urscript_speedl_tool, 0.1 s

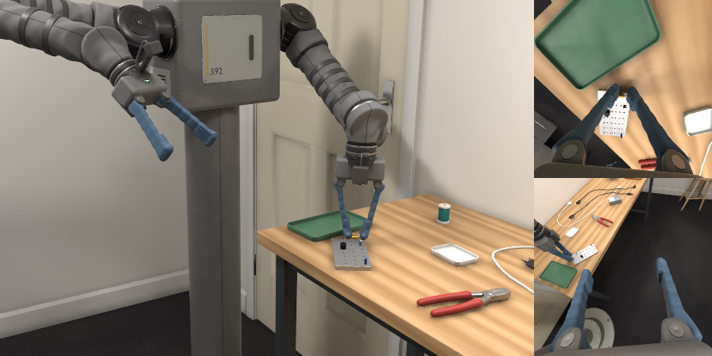R -141 271 1139, 67 64 -39, -48 -3 -88, 124. L 192 495 1287, -2 100 -3, 99 2 -12, 16. Camera 522, 0 28 96, 100 0 0

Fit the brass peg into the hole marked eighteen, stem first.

speedl(in_tool([0.000, 0.000, 0.000, 0.00, 0.00, 0.00]), a=5) # right
rq_move(0) # right
speedl(in_tool([0.000, 0.000, 0.000, 0.00, 0.00, 0.00]), a=5) # left
rq_move(201) # left
